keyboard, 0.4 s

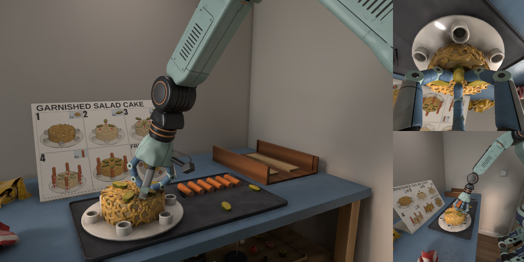R -123 275 659, -30 94 16, -83 -17 -53, 20, tips 0 -20 132, 17 11 133, -13 7 131. Base. Camera 352, 0 19 98, 100 -1 0

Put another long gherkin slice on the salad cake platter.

> z8 thumb 0 -8 2 index 6 6 2 middle -4 3 0
